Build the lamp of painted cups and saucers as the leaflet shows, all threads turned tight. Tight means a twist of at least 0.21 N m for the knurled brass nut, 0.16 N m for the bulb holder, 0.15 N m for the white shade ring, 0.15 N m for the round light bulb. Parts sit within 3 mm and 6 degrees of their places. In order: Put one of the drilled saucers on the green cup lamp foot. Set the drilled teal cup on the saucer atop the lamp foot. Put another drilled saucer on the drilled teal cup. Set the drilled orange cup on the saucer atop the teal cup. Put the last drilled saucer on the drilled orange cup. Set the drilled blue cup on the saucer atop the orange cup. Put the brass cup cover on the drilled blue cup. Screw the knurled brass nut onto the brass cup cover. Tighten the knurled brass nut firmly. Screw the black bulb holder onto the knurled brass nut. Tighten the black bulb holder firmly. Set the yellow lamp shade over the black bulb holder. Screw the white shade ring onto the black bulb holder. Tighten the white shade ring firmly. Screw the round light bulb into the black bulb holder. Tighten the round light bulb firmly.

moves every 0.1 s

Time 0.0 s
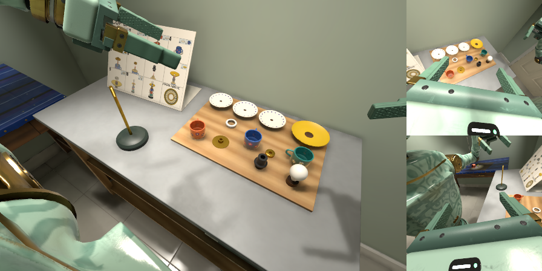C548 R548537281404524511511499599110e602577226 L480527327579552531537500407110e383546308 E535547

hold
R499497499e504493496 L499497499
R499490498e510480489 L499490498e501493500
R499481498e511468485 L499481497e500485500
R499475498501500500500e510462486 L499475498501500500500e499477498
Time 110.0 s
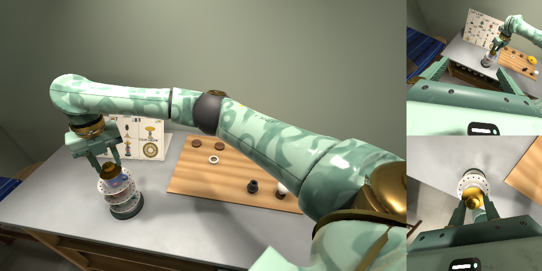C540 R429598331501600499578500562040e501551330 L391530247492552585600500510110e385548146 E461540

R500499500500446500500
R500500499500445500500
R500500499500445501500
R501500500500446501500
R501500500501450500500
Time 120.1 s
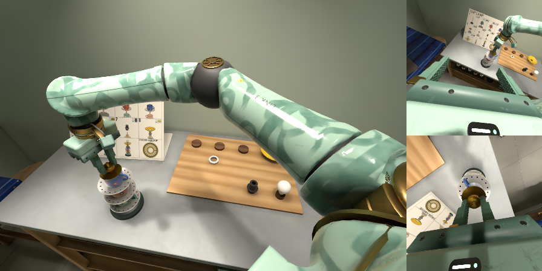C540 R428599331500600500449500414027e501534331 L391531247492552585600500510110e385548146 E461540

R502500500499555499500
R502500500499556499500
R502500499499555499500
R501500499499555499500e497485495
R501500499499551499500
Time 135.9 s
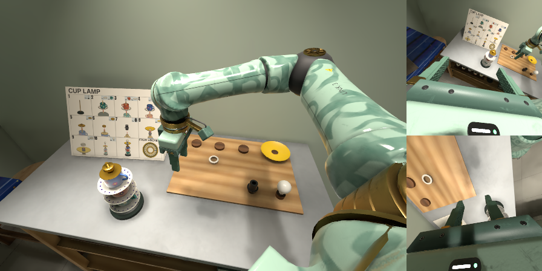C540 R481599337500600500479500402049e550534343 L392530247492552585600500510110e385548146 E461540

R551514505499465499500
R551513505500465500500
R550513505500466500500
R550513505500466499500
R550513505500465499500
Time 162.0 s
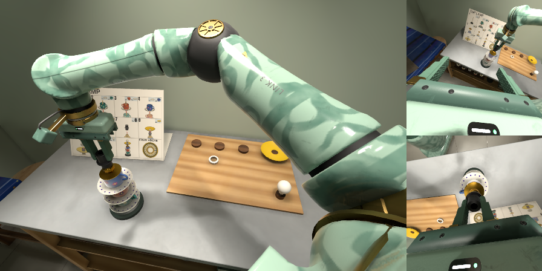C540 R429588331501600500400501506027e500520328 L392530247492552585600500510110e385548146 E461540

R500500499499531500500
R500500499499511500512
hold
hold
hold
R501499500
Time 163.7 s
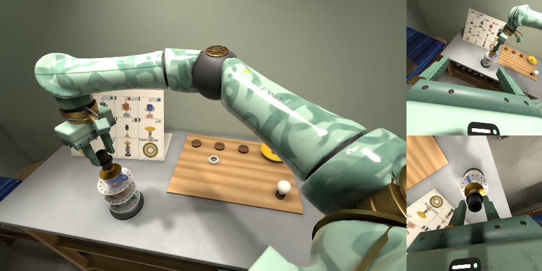C540 R429588331501600499470499405039e501531331 L391530247492552585600500510110e385548146 E461540

R500500500501446500500
R501500500501446501500
R501499500500446501500
R500500500500446500500
R500500499501445500500
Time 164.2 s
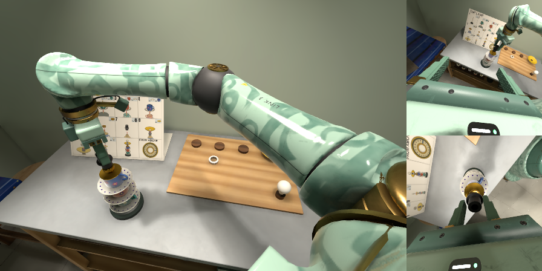C540 R429588331500600499559499419039e501538331 L391530247492552585600500510110e385548146 E461540

R500500499501445501500
R501500500500446501500
R501500500500446500500
R500500500501446500500
R500500500501446501500
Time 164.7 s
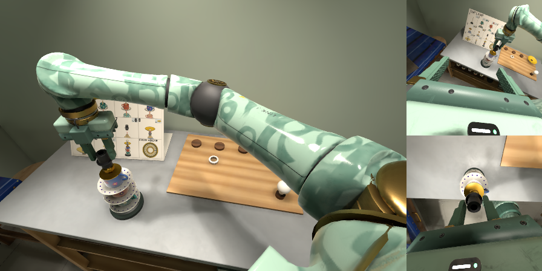C540 R429588331501600499598499521039e500546330 L391530247492552585600500510110e385548146 E461540

R501499499500445501500
R501500500500445500500
R500500500500446500500
R500500500500446501500
R500500499500450501500
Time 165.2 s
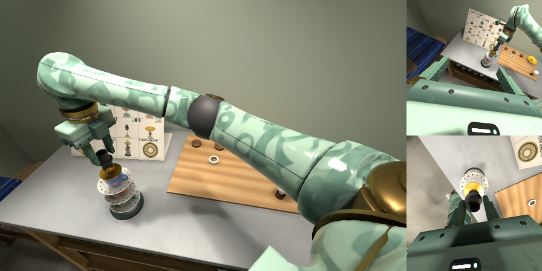C540 R429588331501600499530501595039e499552328 L392531247492552585600500510110e385548146 E461540

R501500500501469500500
R501500500501489500500
hold
R500499500500501500461
hold
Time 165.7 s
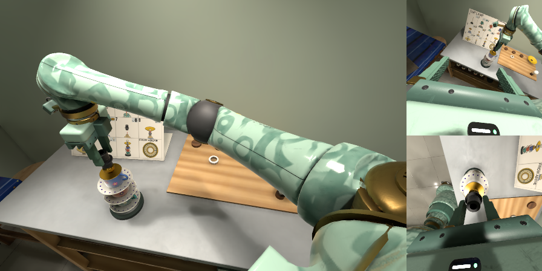C540 R429588331501600499503501600039e498554327 L391530247492552585600500510110e385548146 E461540

hold
hold
hold
hold
R501500501500504500500
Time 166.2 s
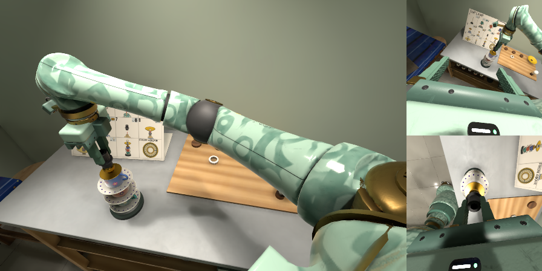C540 R429588331501600500503500600026e498554328 L391530247492552585600500510110e385548146 E461540

R501500501500523500500
R501500501500544500500
R501500501500553499500
R501500501500555499500
R501500501500556499500
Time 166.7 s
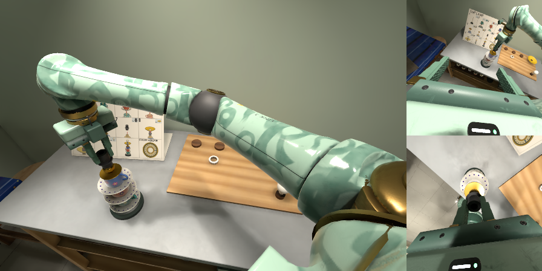C540 R428588331500600500571500571026e499549330 L391530247492552585600500510110e385548146 E461540

R501500501499556499500
R501500501499555499500
R501500501500555499500
R501500501500555499500
R501500501499555499500
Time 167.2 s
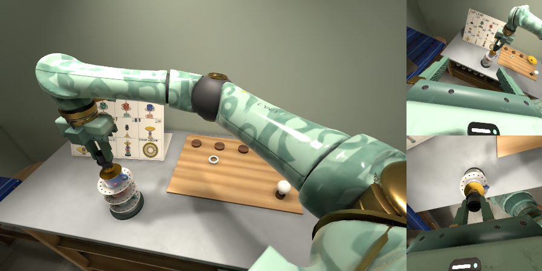C540 R428588331500600500599500484026e501541331 L391530247492552585600500510110e385548146 E461540

R501500501499556499500
R501500501499556499500
R501500500499555499500
R501500500499555499500
R501500500499555499500
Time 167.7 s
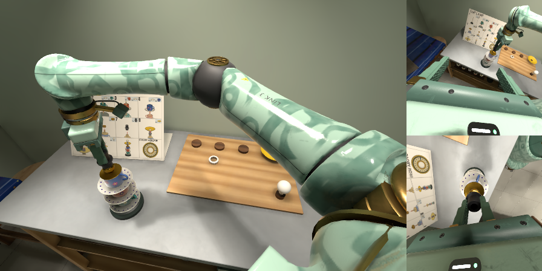C540 R428588331500600500526500403026e502534332 L391530247492552585600500510110e385548146 E461540

R501500500499555499500
R501500500498555499500
R501500500498555499500
R501500500499555499500
R501500500499555500500
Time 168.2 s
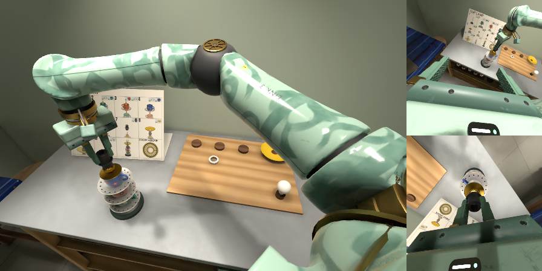C540 R429589331501600500437501423026e501526330 L391530247492552585600500510110e385548146 E461540

R501500500499555500500
R500500499499555500500
R500500499499554500500
R500500499499550500500
R500500499499531500500
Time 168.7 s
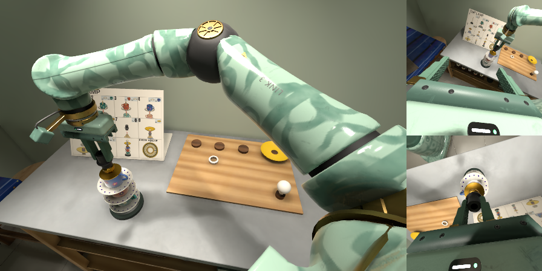C540 R429589331501600500403501524026e500519327 L391530247492552585600500510110e385548146 E461540

R500500499499511500512
hold
hold
R501499500
hold
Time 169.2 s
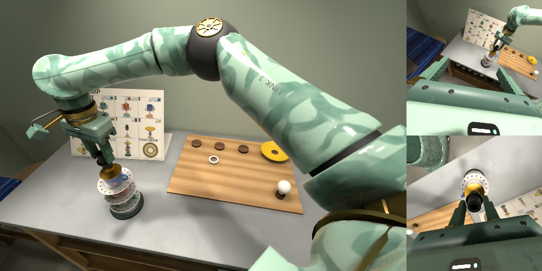C540 R429589331501600499406501534038e500519327 L391530247492552585600500510110e385548146 E461540

hold
hold
R500499500501478500500e501503501
R500499500501456501500
R500499500500449501500
R501500500500449500500
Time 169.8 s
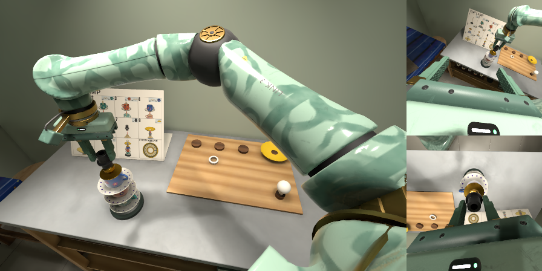C540 R428589331500600500402500482038e501523329 L391531247492552585600500510110e385548146 E461540

R501500500500449500500
R500500500500449500500
R500499500500449500500e501511502
R501499500500449501500
R501500500500449501500
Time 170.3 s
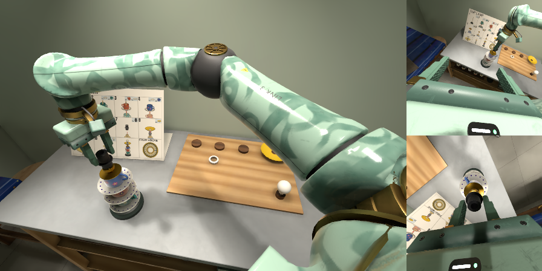C540 R429588331501600499461499408038e501530331 L392530247492552585600500510110e385548146 E461540

R500500500501449500500
R500500499501449500500
R500500499500449501500
R501500500500449501500
R501500500501449500500
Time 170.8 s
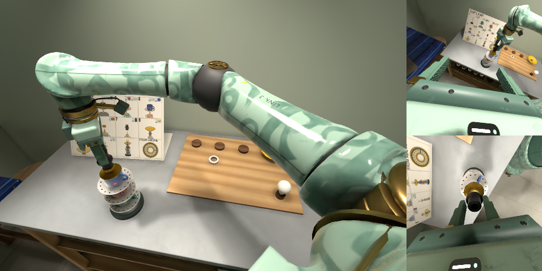C540 R429588331500600499547499412038e501537332 L392530247492552585600500510110e385548146 E461540

R500500500501449500500
R500500500500449500500
R501500500500449501500
R501500500500449501500
R501499500501449500500
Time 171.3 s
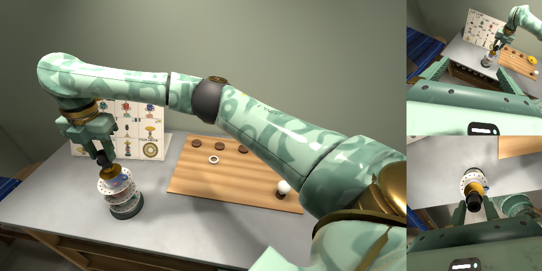C540 R429588331500600499600500500038e500544331 L392530247492552585600500510110e385548146 E461540

R500499500501449500500
R500500499500449501500
R500500499500449501500
R500500500500449500500
R501500500500453500500
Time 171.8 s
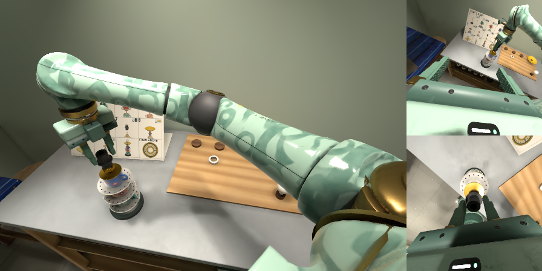C540 R429588331501600499556500583038e499550329 L392530247492552585600500510110e385548146 E461540

R501500500500471501500
hold
R500499500501499500500
R500499499501500500461
hold
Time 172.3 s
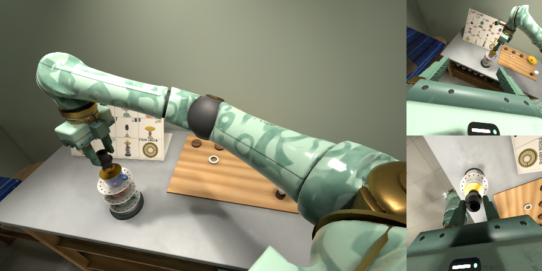C540 R429588331500600500532500595033e499552328 L392530247492552585600500510110e385548146 E461540

hold
R501500501
R501500501500504500500
R501500501500522499500
R501500501499541499500
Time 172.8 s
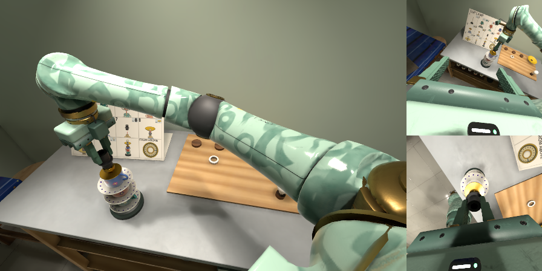C540 R429588331500600500545500589026e499551329 L392530247492552585600500510110e385548146 E461540

R501500501499550500500
R501500501500552499500
R501500501499553499500
R501500501499553500500
R501500501499552499500
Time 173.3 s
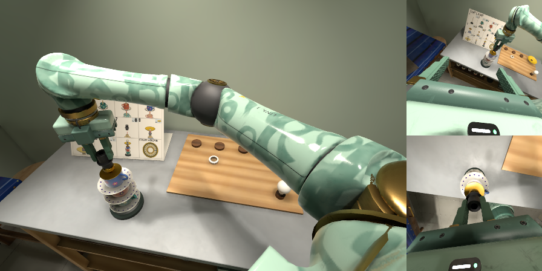C540 R429588331500600500599500513026e500544331 L392530247492552585600500510110e385548146 E461540

R501500501499552499500
R501500501500552499500
R501500501500552499500
R501500501499552499500
R501500500499552499500
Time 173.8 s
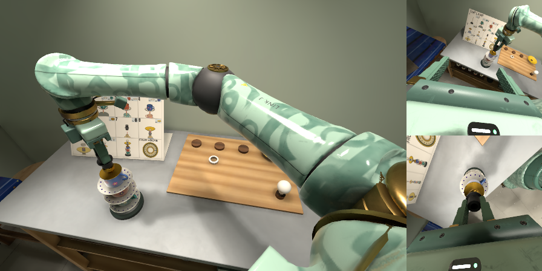C540 R428588331500600500566500425026e501537332 L392530247492552585600500510110e385548146 E461540

R501500500499552499500
R500500500499552499500
R500500500499552499500
R500500500499552499500
R500500500498552500500
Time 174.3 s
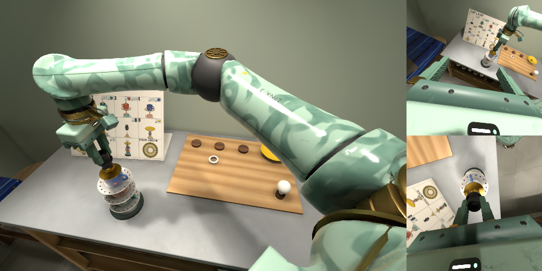C540 R428588331500600501483501401026e501530331 L392530247492552585600500510110e385548146 E461540

R500500500498552500500
R500500500499552500500
R500501500499552500500
R500501500499551500500
R500501500499551500500
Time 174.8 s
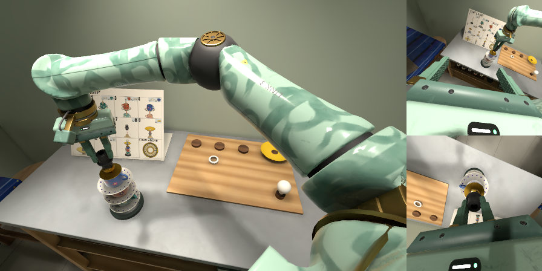C540 R429588331501600500405501469026e500523329 L392530247492552585600500510110e385548146 E461540

R500501500499551500500
R500501500499548500500e497486494
R500501500499530500500
R500501500500511500500
hold
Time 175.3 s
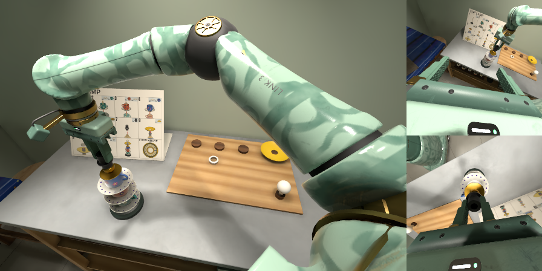C540 R429589331501600500405501532027e499518327 L391531247492552585600500510110e385548146 E461540

hold
R500501500500502500518
hold
hold
hold
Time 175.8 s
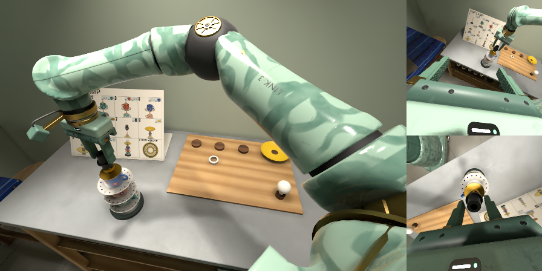C540 R429589331501600499406501533044e499518327 L391531247492552585600500510110e385548146 E461540

hold
hold
hold
R500486500500498500500
R503474500501494500500
R517473503503480497500
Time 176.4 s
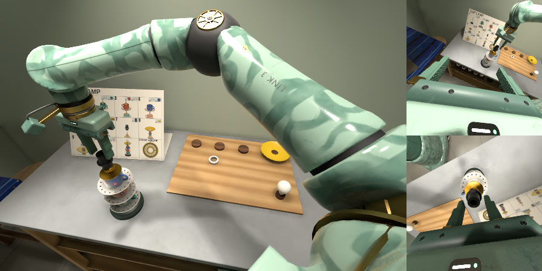C540 R429583331501600500405501530044e500516326 L391531247492552585600500510110e385548146 E461540

R532480507506465494500
R543494511506458492500
R549507512505456490500
R551512513504457488500
R552512513503457487500
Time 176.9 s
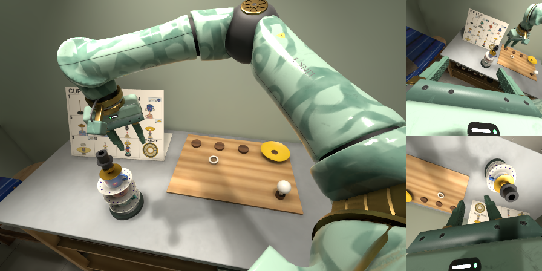C540 R451581337511598514411516457044e517514335 L391531247492552585600500510110e385548146 E461540

R552512512502457486500
R552513512502458484500
R551514512501459483500
R551515512500459482500
R551516512499459480500
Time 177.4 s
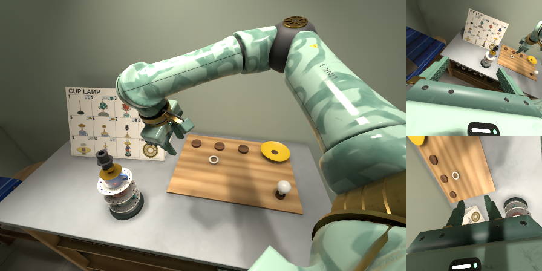C540 R479588344521593530476534409044e538521341 L391531247492552585600500510110e385548146 E461540

R551516512498460479500
R550517512497461478500
R550519512496462476500
R549520511495463475500
R549520511495463474475
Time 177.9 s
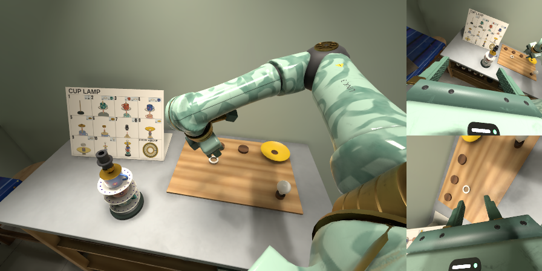C540 R506598351531585543556521420044e558532342 L391531247492552585600500510110e385548146 E461540

R548520512494464474500
R548521511493466473500
R548522511493467471500
R547522511492468471500
R546522511491469470500
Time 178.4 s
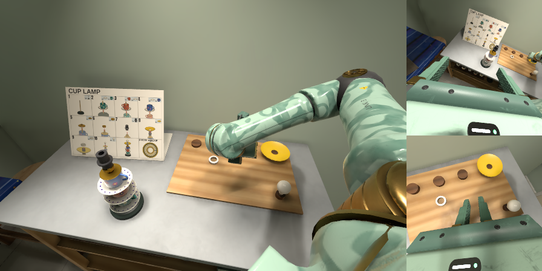C540 R532610358540573556592471472019e577543336 L391531247492552585600500510110e385548146 E461540

R546522511490470469500
R545523512489471468500
R542525515489472467500
R537528519488473466500
R531529522488476468500e501511498
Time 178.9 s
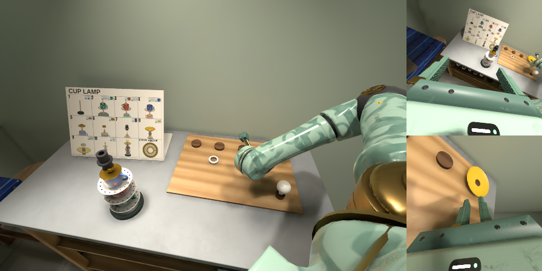C540 R553622365547559565563425522019e587548330 L391531247492552585600500510110e385548146 E461540

R521525520491483476500e498512500
R513518514495490486500
R506509507498495494500
R501503502
hold
